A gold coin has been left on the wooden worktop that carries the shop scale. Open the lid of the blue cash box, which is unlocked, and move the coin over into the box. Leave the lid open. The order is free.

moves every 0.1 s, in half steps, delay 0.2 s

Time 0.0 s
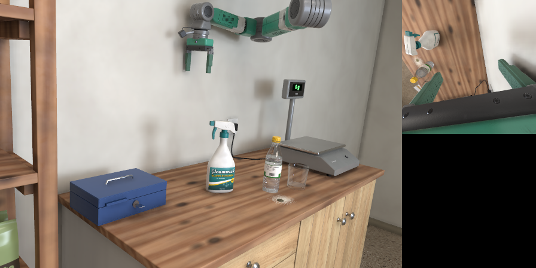C513 R496513610500600500429500571110e566462661

hold
B504500505
B514500518
B528500535
B541500551
B550498561
B553495565
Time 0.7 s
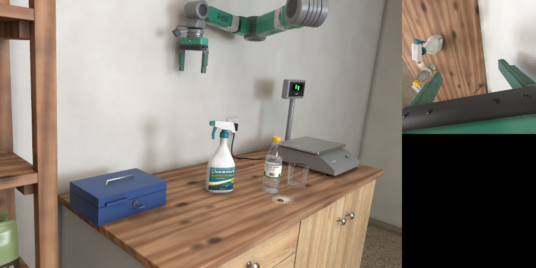C513 R486513593500600500423500564110e551462650

B551493564
B546492558
B535492546
B524493532
B510497514
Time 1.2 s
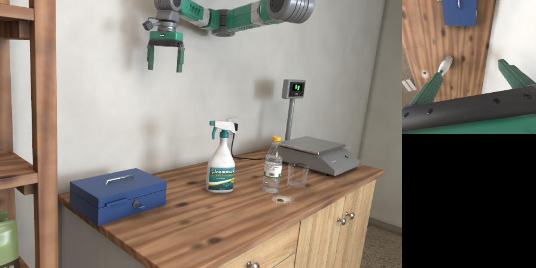C513 R465513551500600500411500545110e515462622

hold
hold
hold
hold
hold
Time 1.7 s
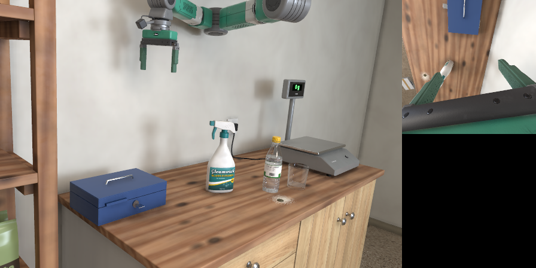C513 R463513547500600500410500543110e512462619

R500518484505492501500
R495538465510484501495
R494558445515478502500
R493570434519472505492
R492578425522468505500
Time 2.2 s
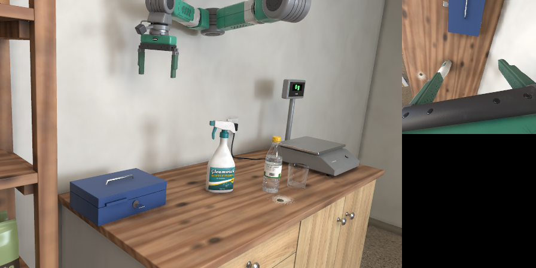C513 R463521541499600507406497534105e505464613

R490580426522468505497
R490578426521468504500e438516406
R492578425521468504497
R491576424520466506500
R491578424520466506497
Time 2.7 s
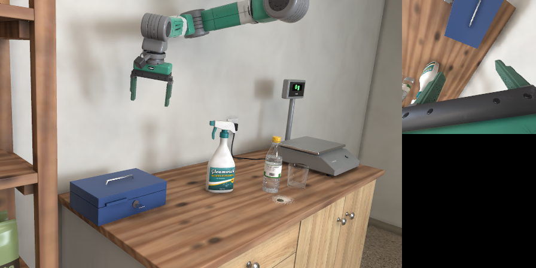C513 R460542521491596525401490503096e488469588

R489578425522468505500
R489578425522468505497
R490578422519468505500
R491578424519468505497e498530374
R490578422522466505500
